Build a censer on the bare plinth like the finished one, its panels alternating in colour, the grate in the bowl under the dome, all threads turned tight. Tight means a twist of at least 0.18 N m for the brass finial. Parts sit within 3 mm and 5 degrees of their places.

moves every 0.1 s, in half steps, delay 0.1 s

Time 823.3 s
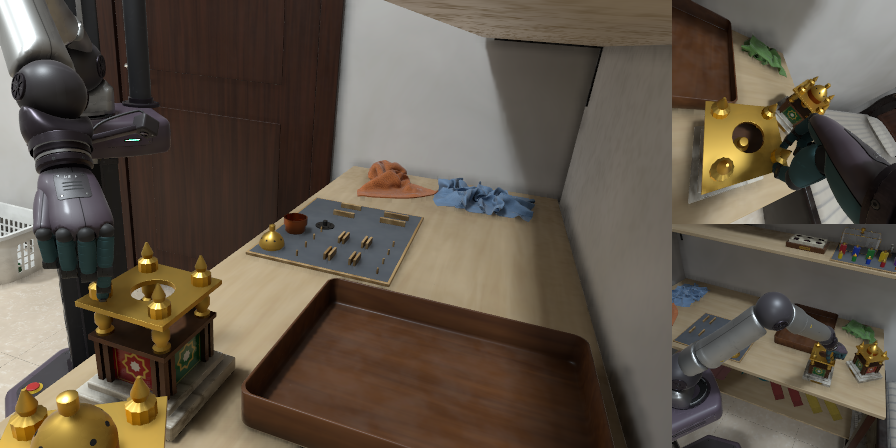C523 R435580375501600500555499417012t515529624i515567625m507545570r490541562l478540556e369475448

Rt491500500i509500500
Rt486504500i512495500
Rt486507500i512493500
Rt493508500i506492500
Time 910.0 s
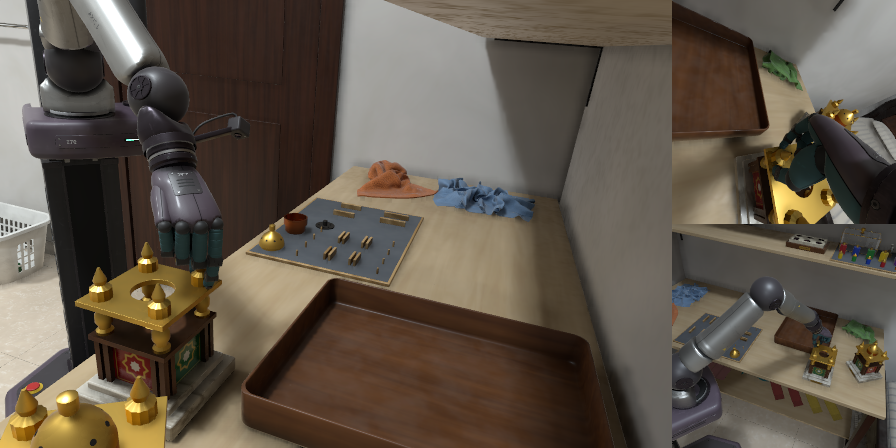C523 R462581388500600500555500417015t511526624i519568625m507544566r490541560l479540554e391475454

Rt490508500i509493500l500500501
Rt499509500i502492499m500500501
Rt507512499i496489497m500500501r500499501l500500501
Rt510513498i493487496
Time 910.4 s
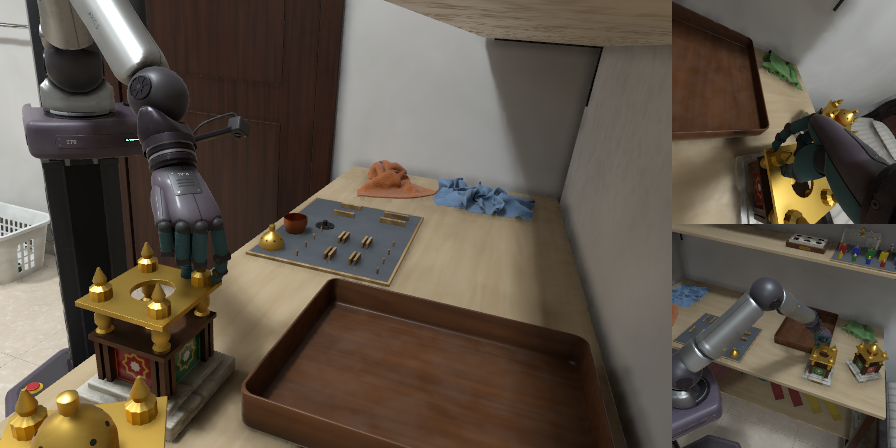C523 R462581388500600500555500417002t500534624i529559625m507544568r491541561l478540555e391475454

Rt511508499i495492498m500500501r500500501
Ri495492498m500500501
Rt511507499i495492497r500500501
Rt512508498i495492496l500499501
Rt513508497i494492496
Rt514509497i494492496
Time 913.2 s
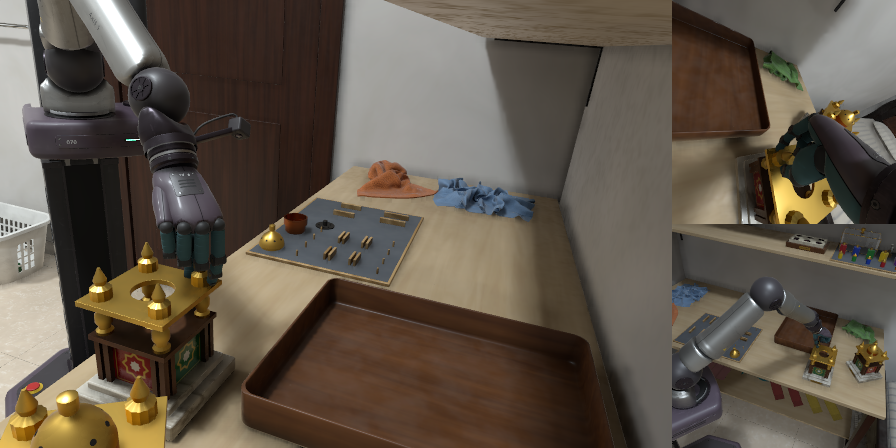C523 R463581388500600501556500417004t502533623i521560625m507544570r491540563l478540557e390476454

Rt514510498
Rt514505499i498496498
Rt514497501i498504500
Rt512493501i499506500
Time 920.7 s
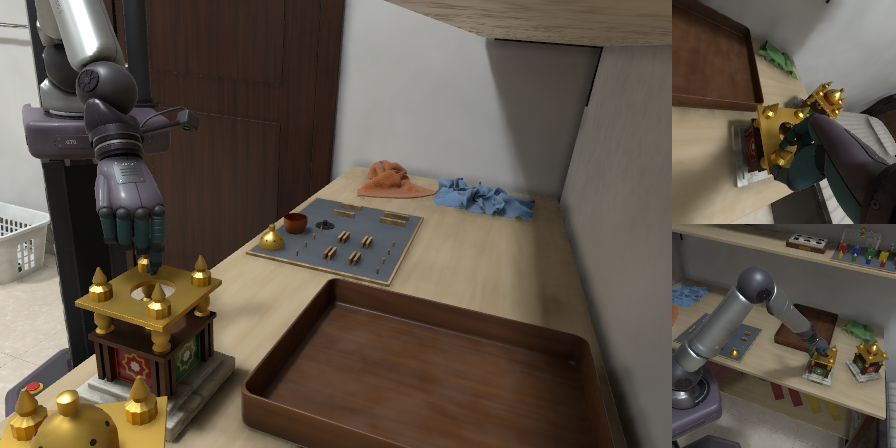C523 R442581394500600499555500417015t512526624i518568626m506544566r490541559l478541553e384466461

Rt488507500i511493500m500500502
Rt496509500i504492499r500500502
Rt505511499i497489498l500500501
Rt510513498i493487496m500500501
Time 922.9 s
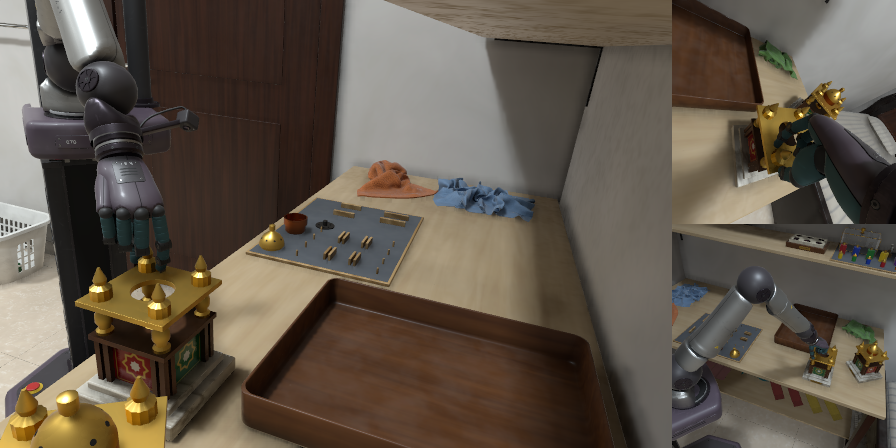C523 R442581394500600500555500416008t501530624i530563626m506544570r490540563l478541556e384466461

Rt508512499i494488497
Rt510512498i493488496
Rt511507499i495491497
Ri495492497
Rt511507498i494492496
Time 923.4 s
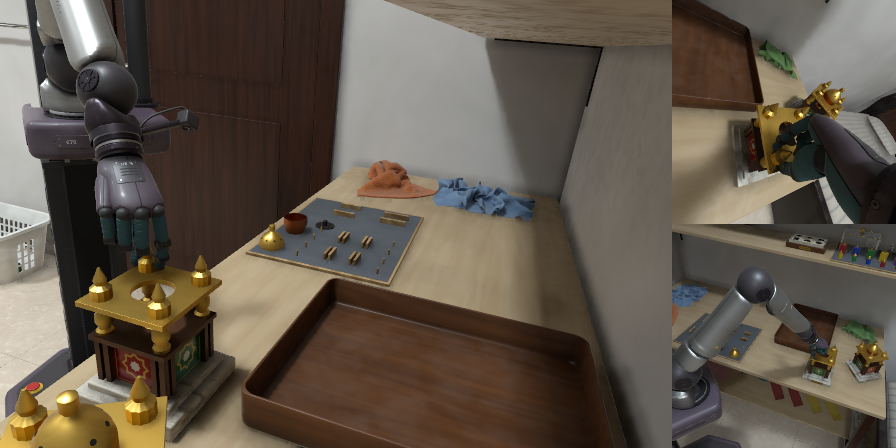C523 R442581394500600500555500416001t503535624i528558626m506544570r490540563l478541556e384466461

R498498500t512508498i494492496
Rt514508497i494492496
Rt515509497i494491496
Rt516509497i494491496
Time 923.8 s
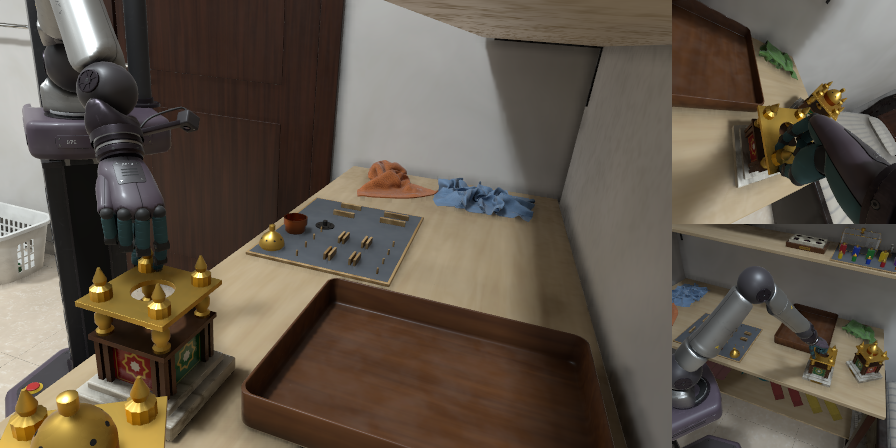C523 R443581394500600500555500417003t503534623i523560625m506544570r490540563l478541556e383466461

Ri495490497
hold
Rt513507499i498493498
Rt509499500i499500499
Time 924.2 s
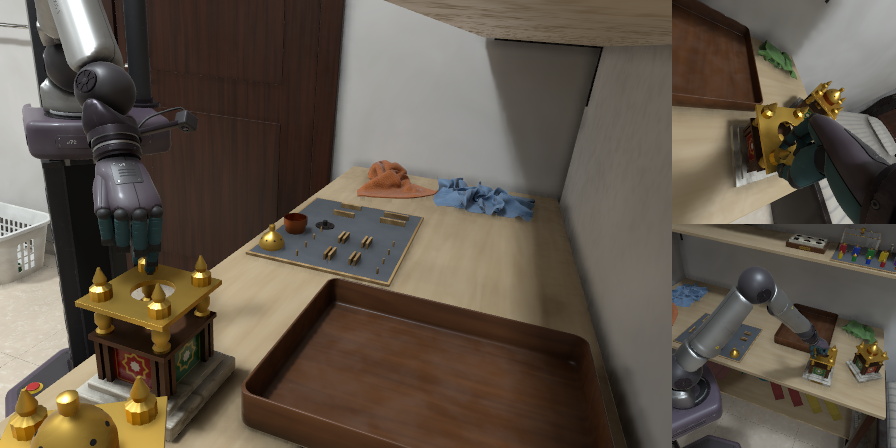C523 R441581394500600499555500416006t509532623i516563626m506544570r490540563l478541556e383466461

Rt508493501i499506500
Rt507493501
hold
Rt500498500
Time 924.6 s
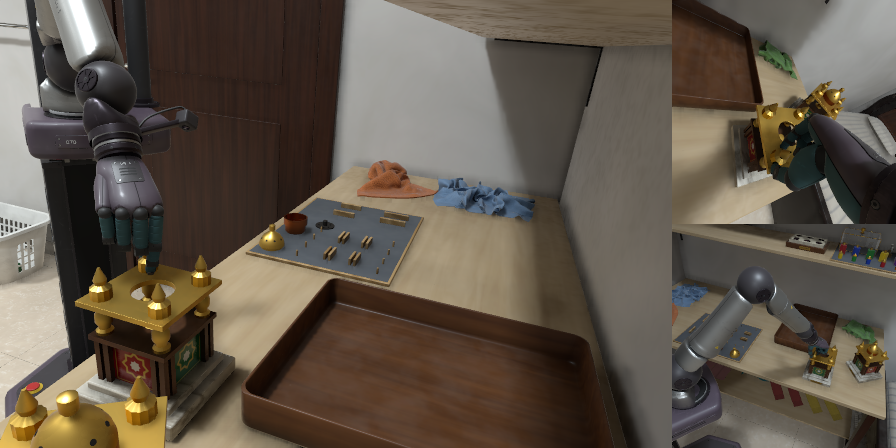C523 R442581394500600499555500416016t517526624i515568626m506544570r490540563l478541556e383466461

Rt499500500i501500500
Rt500501500i500499500
Rt499500500i499500500m500500502r500500501l500500501
Ri499500500r500500502l501499503
Rm500500502
R498490500t499500500m500500502r500500502l501499502
R498474500l500499501
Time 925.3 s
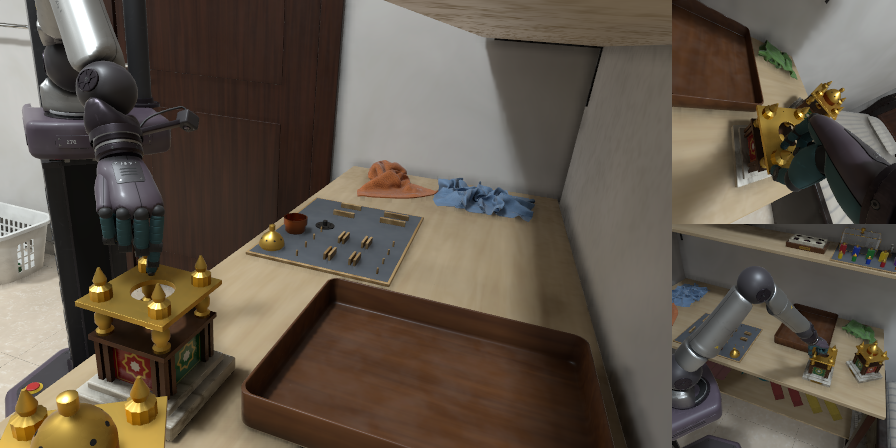C523 R442581394500600500555500416016t515525624i515568626m506544572r490540565l479540559e383466461

R498458500m500500502
R498450502
R498456502
R498470502
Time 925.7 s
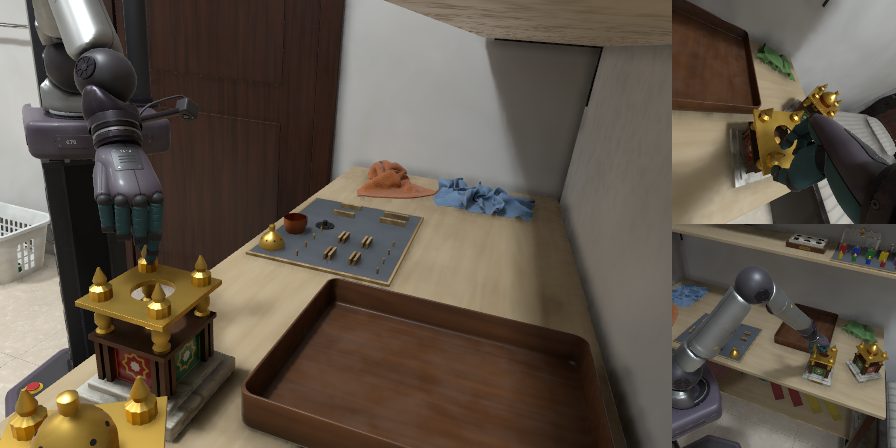C523 R442576394500600499555500416016t515525624i515568626m507544574r490540566l479539560e380464462

hold
hold
hold
hold
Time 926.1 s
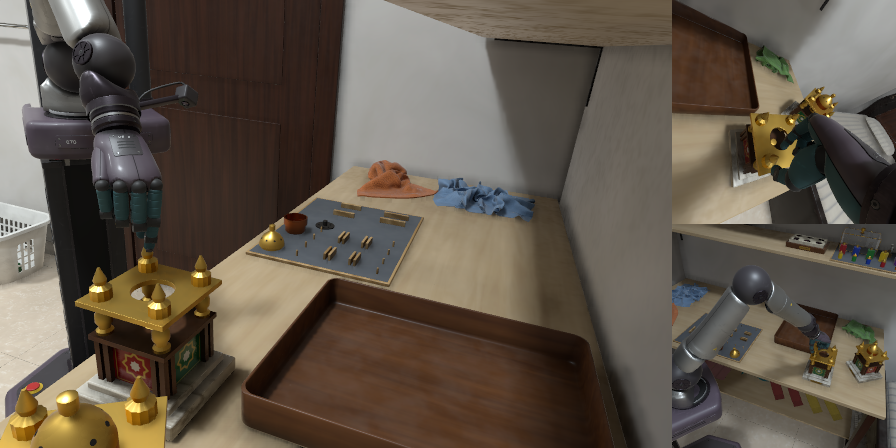C523 R442573394500600500555500416016t515525624i515568626m507544574r490540566l479539560e377463463

Rt500497501i501504501m499500504
Rt500486502i501515502m499503520
Rt500473501i504527501m498523542
Rt500468498i507530498m499547546
Rt500475497i508522497m500553530
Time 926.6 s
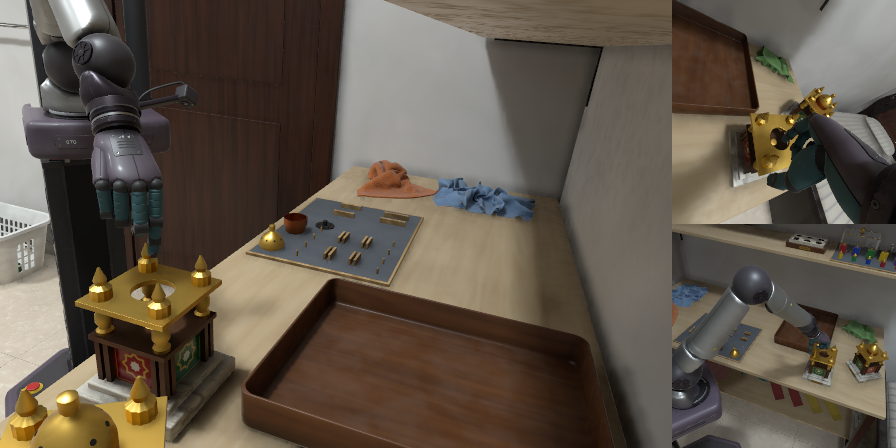C523 R442573394500600500555500416062t515502626i518594627m504563615r490540566l479539560e377463463

Ri505512497m502538511
Rm502522501
Rm501510499
hold
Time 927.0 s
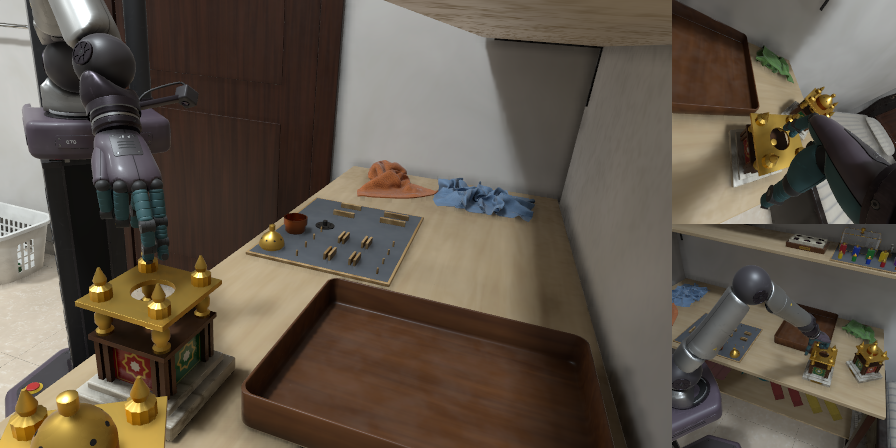C523 R442573394500600500555500416096t515488623i523605625m506603626r490540566l479539560e377463463

hold
Rm500501500
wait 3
R501482506
R502470516500498498500t500502501i500499500m500498500
R511474545500490498500
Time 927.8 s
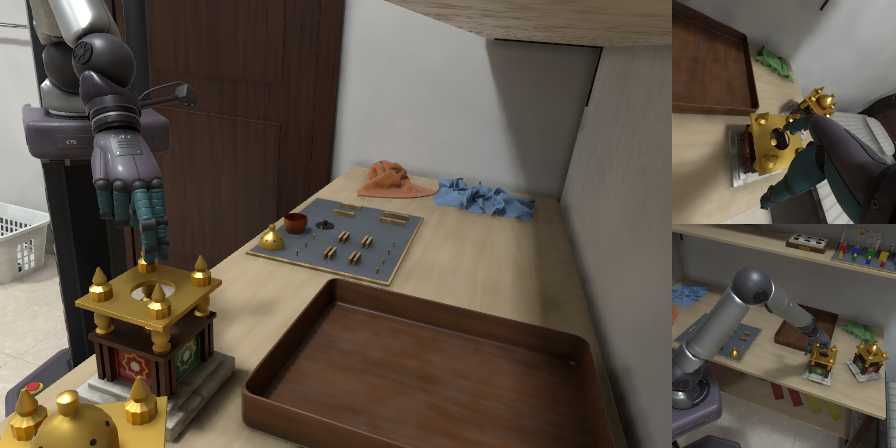C523 R442572394500600500555500416096t515488623i523605625m506607625r490540566l479539560e377462463

R519494576500482500500t500504501i500497501m500495500
R532514607500474500500t500505501m500497500
R538524626500470500500i501500499m500496500
R540530636500470500500t500504501i501502499m500499500
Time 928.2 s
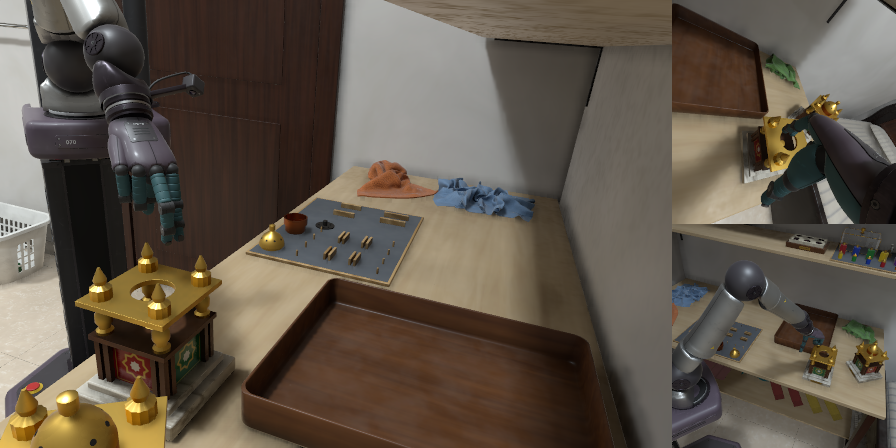C523 R446571407500600499563499422094t515492624i523600626m506602625r490540566l479539560e378458470

R540532638500468500500t500507502i500499500m500497500r500500498l500501498
R540532638500468500500t500503500i500501499m500496500r500500501l501500500
R540532638500468500500i500502498m500495500
R540532638502468500500m500495500l500500501
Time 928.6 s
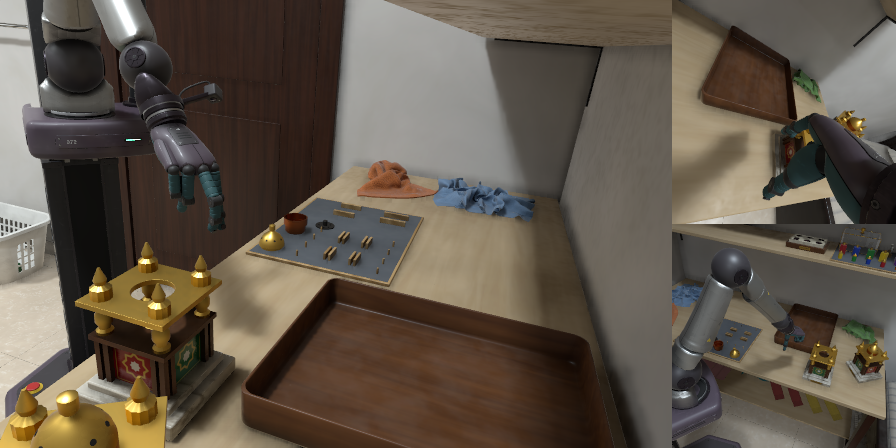C523 R453576429500600499576499435083t515499626i523595627m506598625r490540565l479539559e389455482

R540532638502470500500t500501499i501498498m500495500e571500585
R540532638500468500500t500504500i501497498
R540532638500468500500t500503500i500506498m500499500r500500499
R538532638500468500500t500509501i500504500m500495500r500500497l500500498
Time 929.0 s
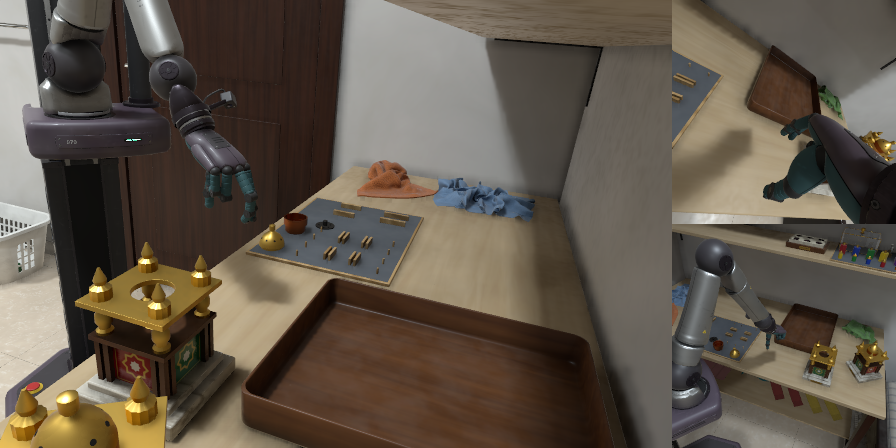C523 R460581452500600500586499450078t515500624i524592626m506593625r490540566l479539560e400456496

R538532638500468500500t500501500i500500499m500499500r499500500l501500500
R538530638500468500500t500504500i500493500m500497500r499500500l500500499
R540530638500468500500t500506500i500493500m500497500r500501498l500500498
R540532638500470500500t500499500i500501500m500501500r500500501l500500501
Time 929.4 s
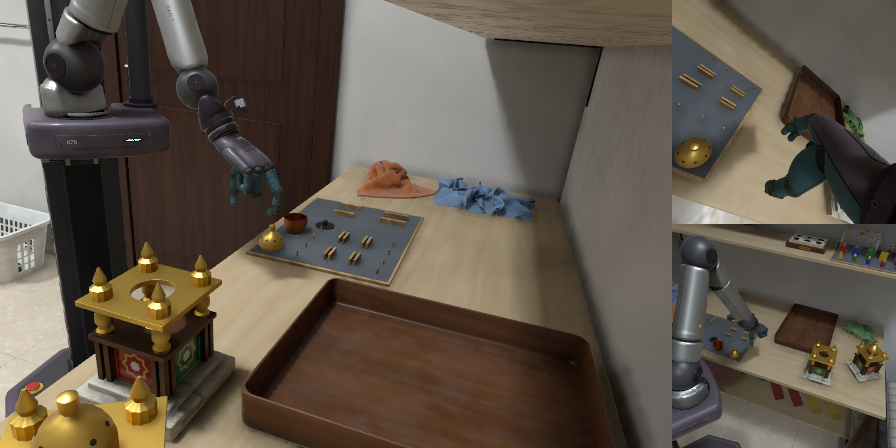C523 R466586472500600500593500464074t515503625i524594626m506591625r490540565l479539559e406457505

R540532638500470500500t500496500i500500499
R538532636500470500500i500501499m500503500r500500502l500500502
R540530636500468500500
R538530636502468500500e530530568
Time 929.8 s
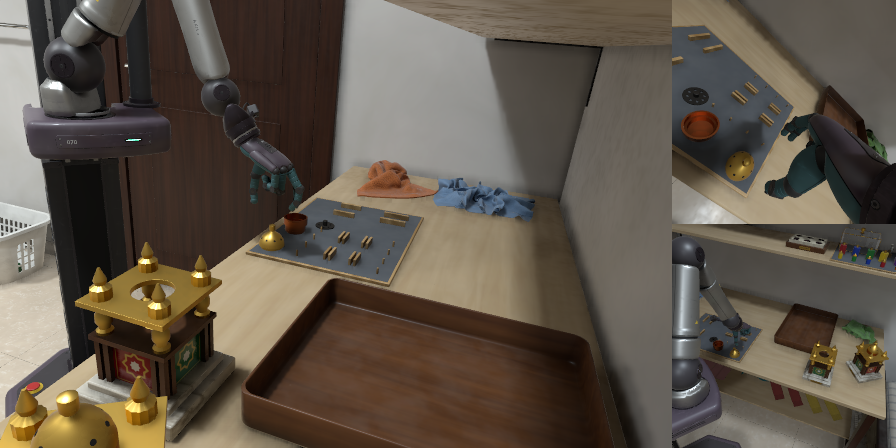C523 R474592497500600499599500483075t515502625i524592625m506592625r490540566l478539560e414462519

R538532636502468500500e530532566
R534536622502472500500e531536562
R529540603500476500500e532538552
R518544568500484498500
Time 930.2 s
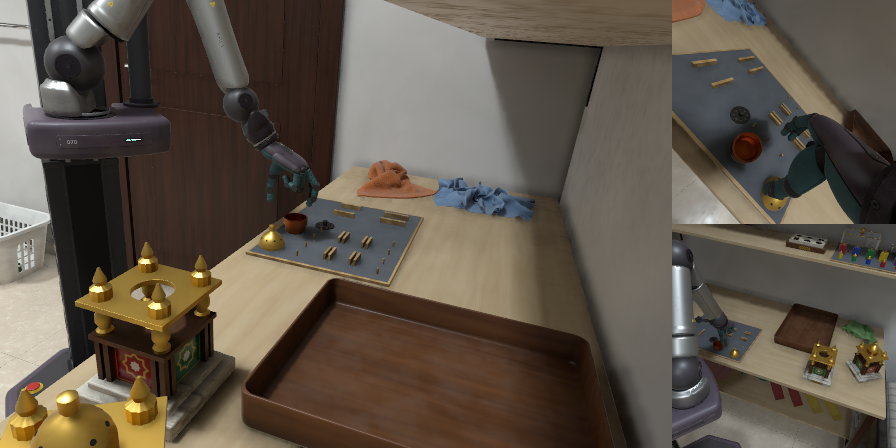C523 R480598518500600500600500500076t515502625i524592625m506592625r490541566l478539560e419467530

R509546537
R502534514
hold
hold
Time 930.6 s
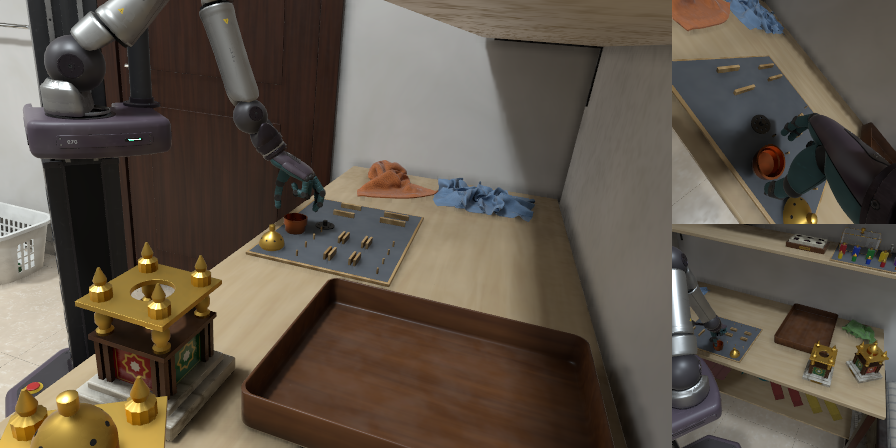C523 R482605525500600500600500506076t515502625i524592625m506592625r490541566l478539560e423473534

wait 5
R496500499
hold
hold
hold
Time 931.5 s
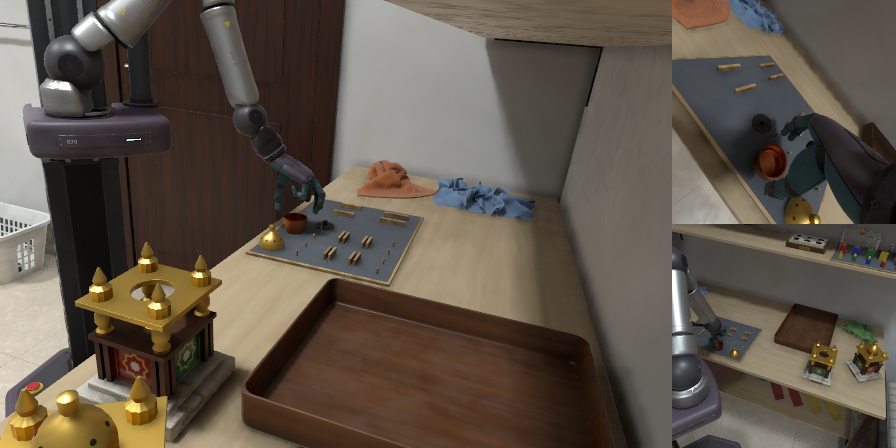C523 R482605525501600500600499506076t515502625i524592625m506592625r490541566l478539560e423473534

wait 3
R500510498
R500522498
R500534498500500502500
R498534498
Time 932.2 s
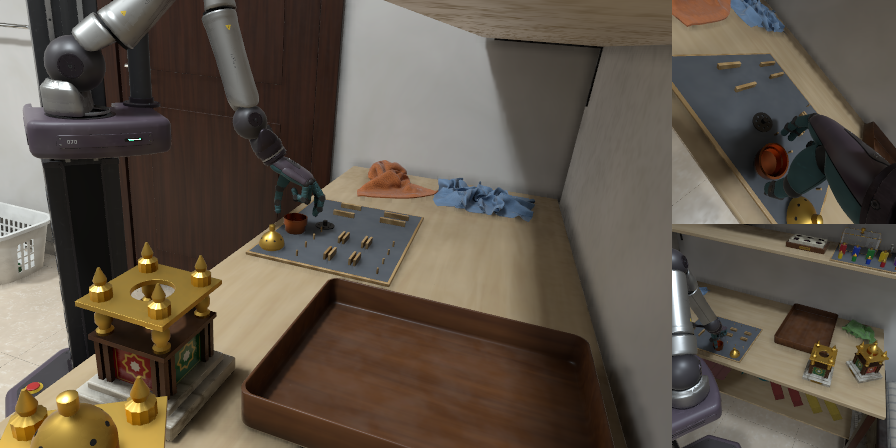C523 R482608525501600500600499506076t515502625i524592625m506592625r490541566l478539560e424474535

R498524500
R498512500
hold
hold
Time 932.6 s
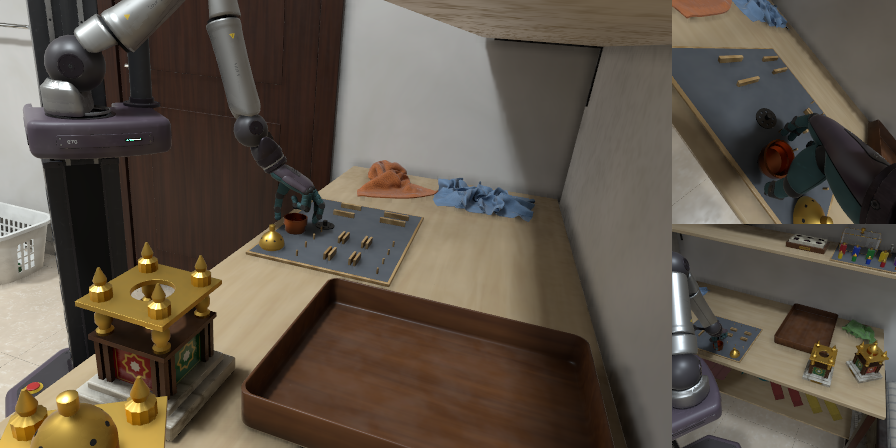C523 R482612525500600500600500506076t515502625i524592625m506592625r490541566l478539560e427478535

hold
Rt500503499i500493500m500495500
hold
Rt500503500i500493501m500495500
Rt500506500i500494500m500495500
Ri500494500m500495500
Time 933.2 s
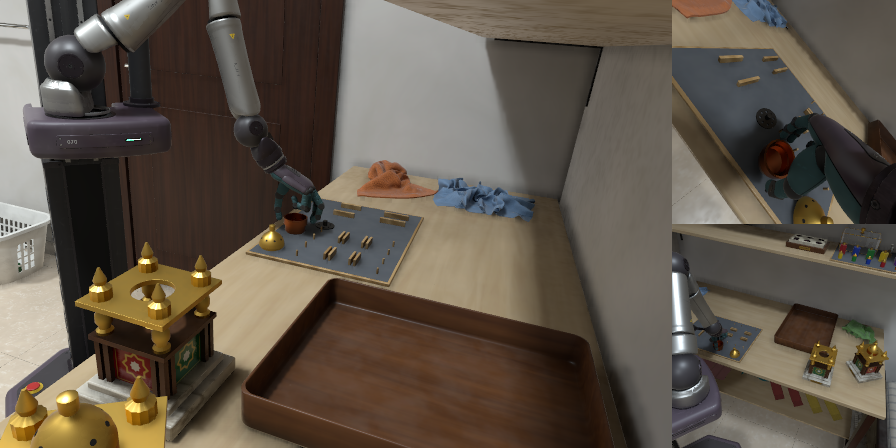C523 R482612525500600500600500506067t515504624i524586625m506587625r490541566l478539560e427478535

Rm500495500
Rt500505500i500495500m500495500
Rt500505500i500495500m500495500
Rt501500500i500499500m500495500
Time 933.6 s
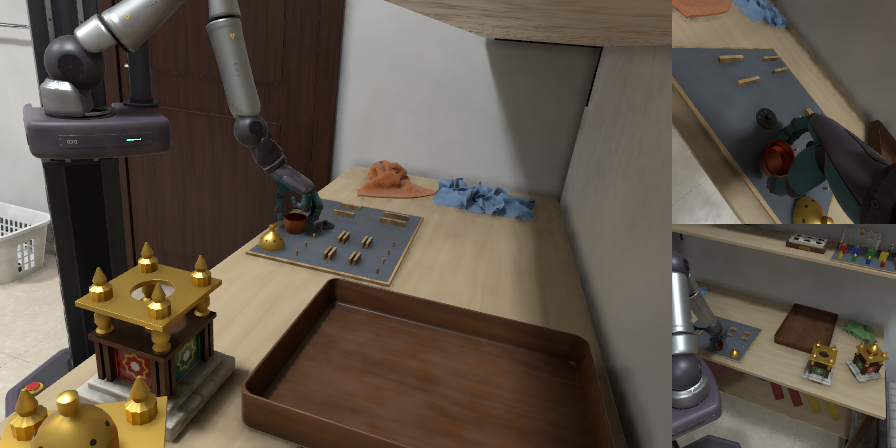C523 R482612525500600500600500506055t515510624i524579625m506581625r490541566l478539560e427478535

Rt500499500i500501500m500495500
Rt500503500i500499500m500499500
Rt500509500i500496500m500498499r500500498l501500499
Rt500514499i499494500m500497499r500500497l501500497
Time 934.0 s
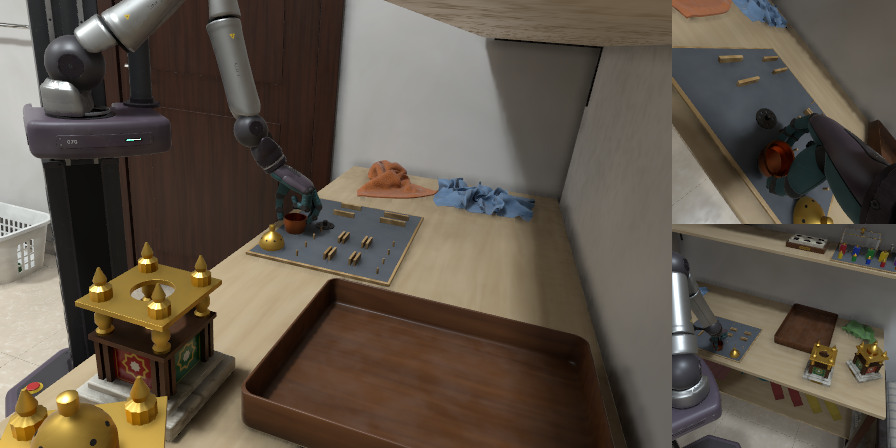C523 R482612525500600500600500506054t515510624i524578625m506578625r490541566l478539560e427478535

Rt501514499m500496499
Ri499493499m500494499r500500497l501500497
Rr500500497l501500498
R498490500l501500498
R498476500r500500497l500500498
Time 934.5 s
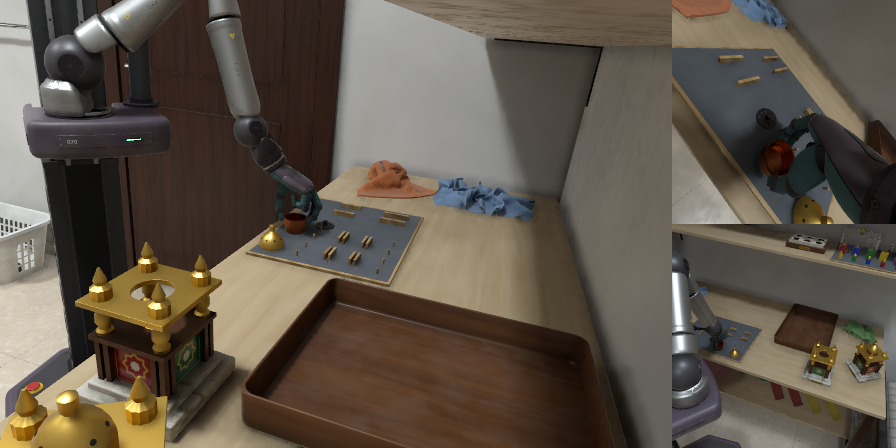C523 R482612525500600500600500506052t515511624i524578625m506578625r490540561l479539556e427478535

R498462500
R498454500r500501497l500500498
R498460498
R498474500t500513499r500501498l500501498
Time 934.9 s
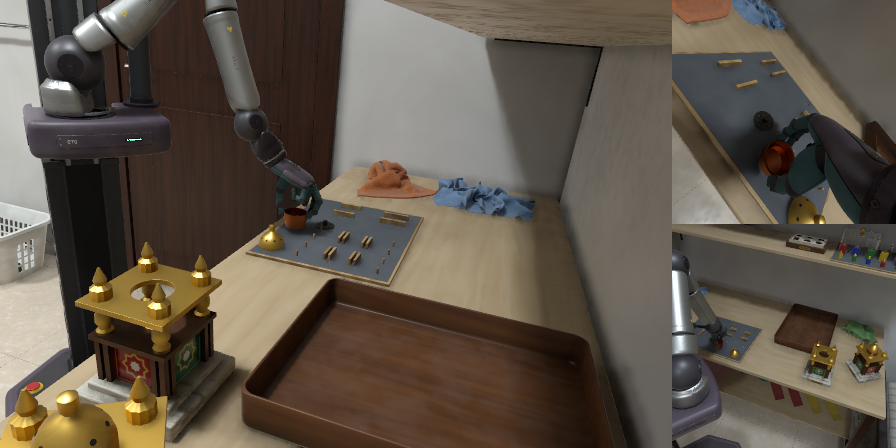C523 R482606525500600500600500506052t515511624i524578625m506578625r490541559l479539553e423473533

hold
R498494500
Rr499501499l500501499
hold
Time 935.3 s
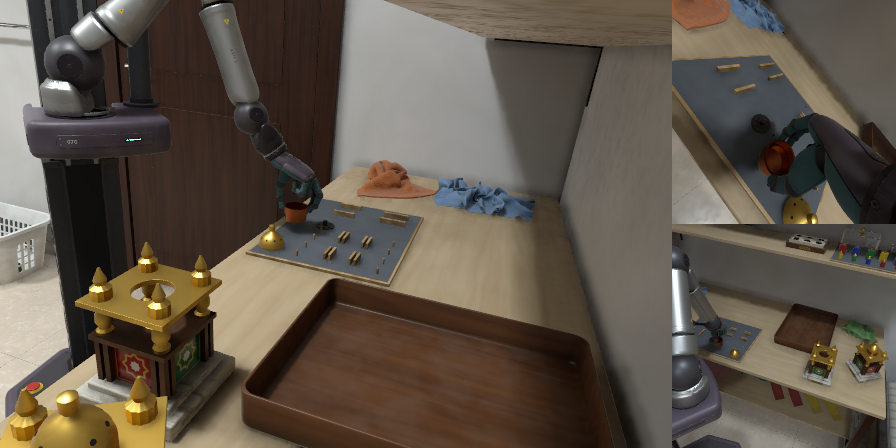C523 R482604525500600500600500506052t514511624i524578625m506578625r490541557l479540552e422472532

R496494499
R497478496
R500460486
R505444453500504498500
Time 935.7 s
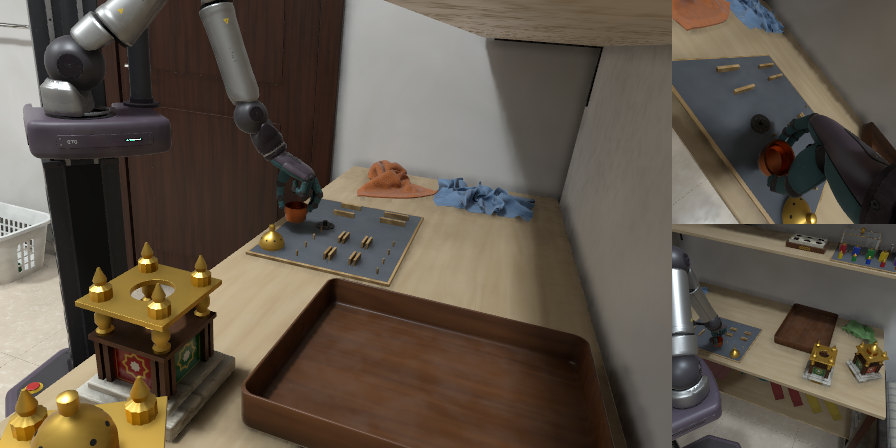C523 R482603524500600500600500506052t514511624i524578625m506578625r490542556l478541551e422471532

R512440417500508498500
R516440389500510500500
R520440374500512500500
R520440370500512500500
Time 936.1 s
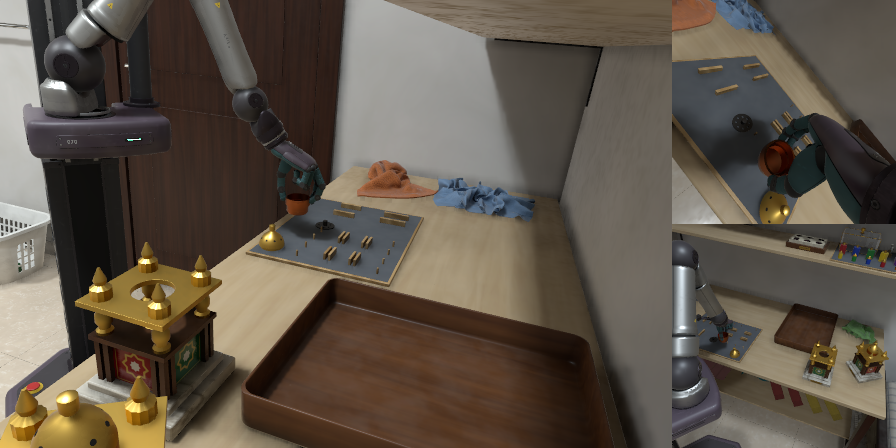C523 R485594511500600500600500502052t514511624i524578625m506578625r490542556l478541551e416463514

R515440368500512498500
R514442371500512498500
R509444369500514498500
R505444368500514498500
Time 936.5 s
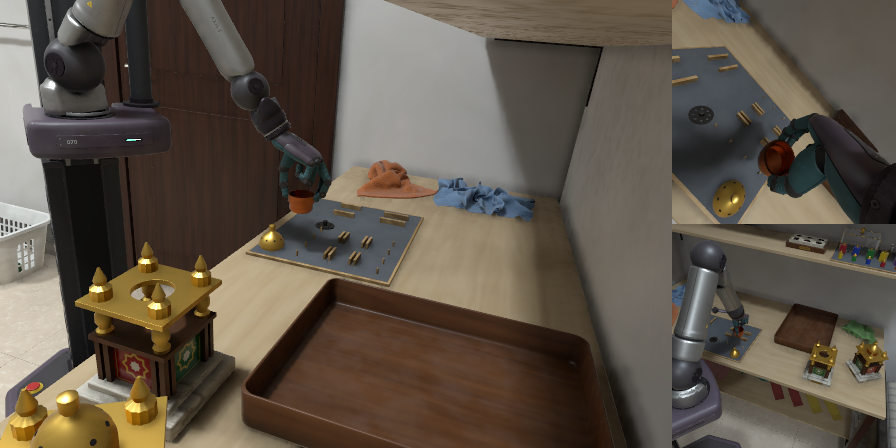C523 R488584490500600500600500495052t514511624i524578625m506578625r490542556l478541551e407461490

R501444365500514498500e416524350
R496444363500514498500
R492444362500516498500
R486448363500516500500
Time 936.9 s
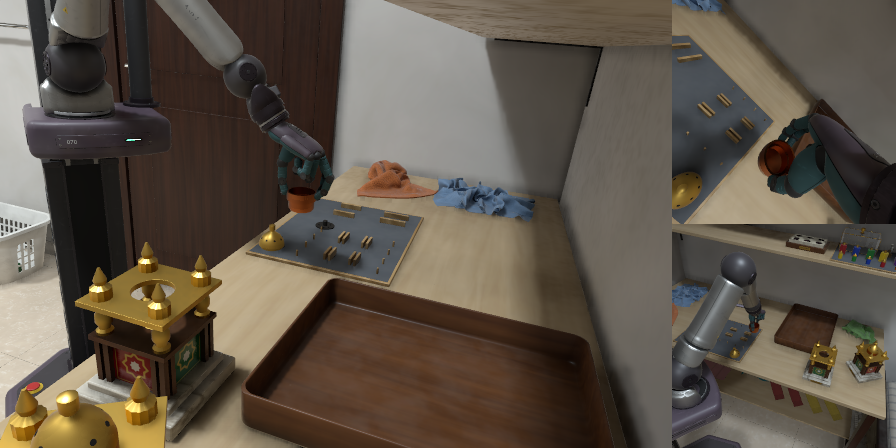C523 R489577471501600499599499488052t514511624i524578625m506578625r490542556l478541551e397464472

R481452365500514500500
R475454366500514500500
R468456365500512498500
R461460366500510498500
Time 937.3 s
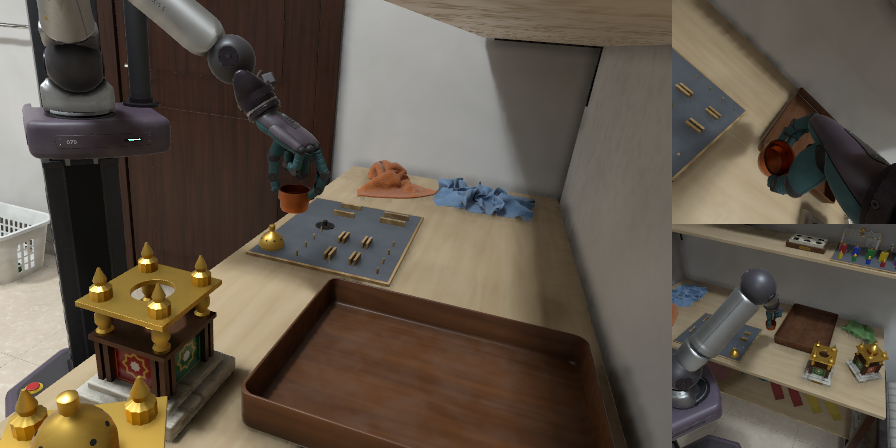C523 R486569448500600499598499479052t514511624i524578625m506578625r490542556l478541551e385469458

R455462367500508498500
R447466370500506500500e431546445
R443468371500506500500
R435472374
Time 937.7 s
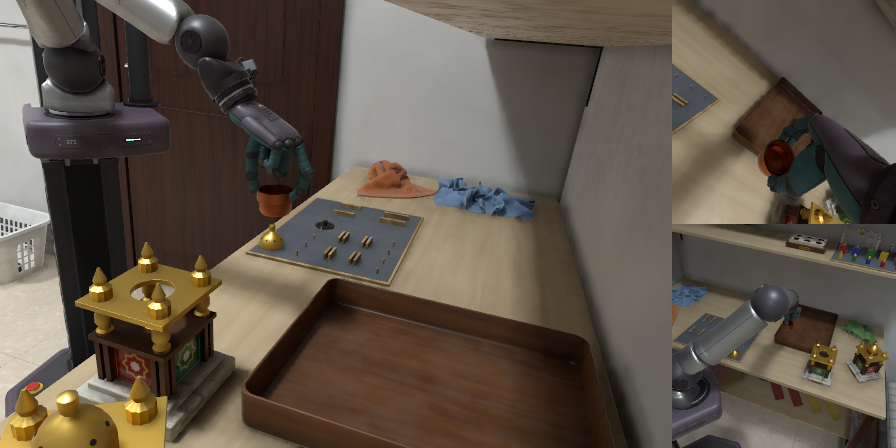C523 R479563424501600499597499474052t514511624i524578625m506578625r490542556l478541551e371476447

R429474375500504500500
R422478380500504498500
R416482383500506498500t502513499r500501499
R411488388e442544474
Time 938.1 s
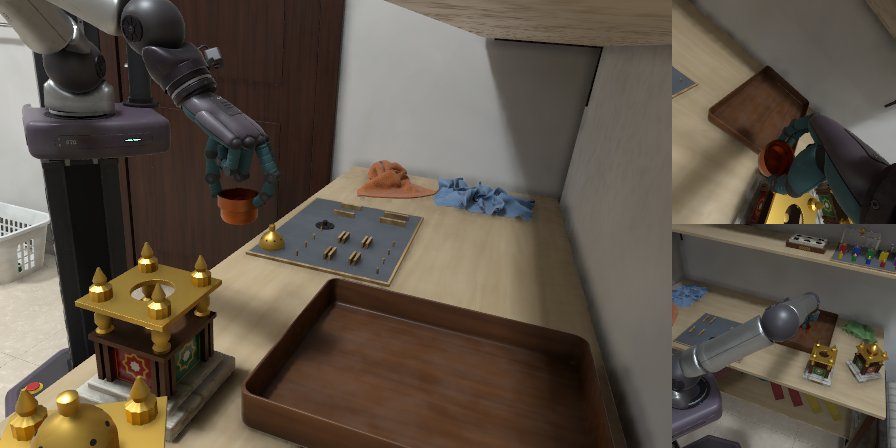C523 R469559405501600499596499472052t514511624i524578625m506578625r490542556l478541551e363482443

R410492394500504500500e446546475
R418508409500504500500e454546476
R431526427e467544479
R453548454e479540481
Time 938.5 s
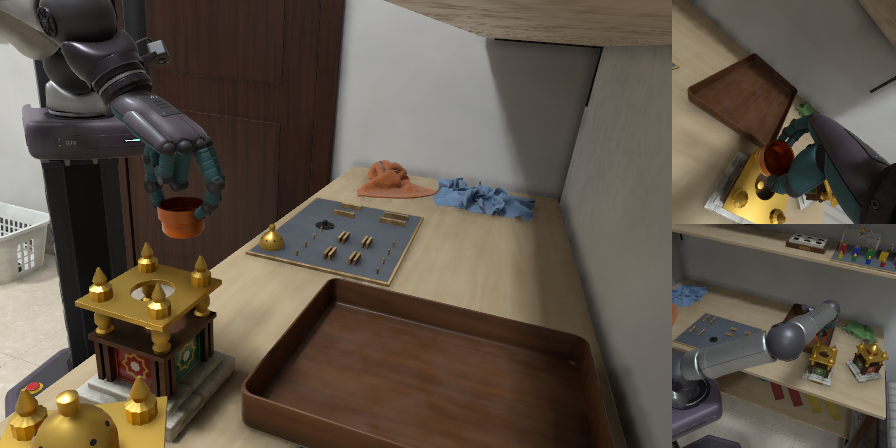C523 R455558387502600499595498470052t515511624i524578625m506578625r490543556l478541551e353489439

R472560474e489538481
R488564490e498534484
R495558497e502530486
R498540500
